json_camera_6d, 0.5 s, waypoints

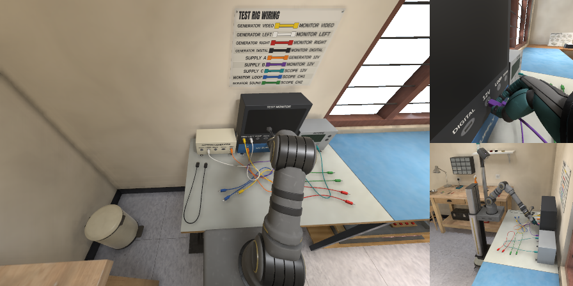R 358 -16 840, -10 0 100, 99 -10 9, 3, tips 13 28 104, 14 50 106, 5 38 52. Base. Head -3 45. Camera 718, 0 -71 -71
{"arm": {"position": [0.358, -0.016, 0.840], "rotation": [-0.097, -0.995, -0.014, 0.991, -0.098, 0.095], "gripper": 0.003, "thumb": [0.013, 0.028, 0.104], "index": [0.014, 0.050, 0.106], "middle": [0.005, 0.038, 0.052]}, "base": [0.000, 0.000, 0.000], "head": [-0.053, 0.784]}

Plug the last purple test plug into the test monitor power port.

{"arm": {"position": [0.357, -0.014, 0.839], "rotation": [-0.099, -0.995, -0.015, 0.990, -0.100, 0.098], "gripper": 0.015, "thumb": [0.013, 0.020, 0.105], "index": [0.012, 0.060, 0.105], "middle": [0.005, 0.038, 0.054]}, "base": [0.000, 0.000, 0.000], "head": [-0.055, 0.784]}
